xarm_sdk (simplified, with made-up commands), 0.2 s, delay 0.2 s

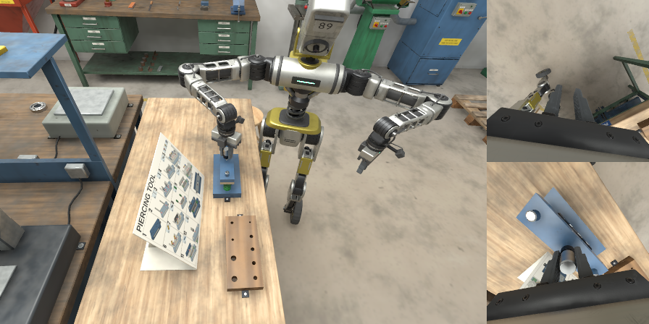R 394 -272 149, 0 0 -100, 25 97 0, 26. L 361 280 175, 1 0 -100, 82 -57 0, 23. Base. Camera 1142 -89 921, -68 -10 -73, -20 98 5
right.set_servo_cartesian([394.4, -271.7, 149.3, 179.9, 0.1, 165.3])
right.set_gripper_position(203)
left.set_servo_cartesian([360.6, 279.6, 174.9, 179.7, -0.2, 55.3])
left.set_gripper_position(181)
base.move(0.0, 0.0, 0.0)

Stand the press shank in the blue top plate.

right.set_servo_cartesian([394.4, -271.3, 139.5, 179.8, 0.2, 165.2])
right.set_gripper_position(126)
left.set_servo_cartesian([360.5, 279.6, 174.9, 179.7, -0.2, 55.3])
base.move(0.1, 0.0, 0.0)
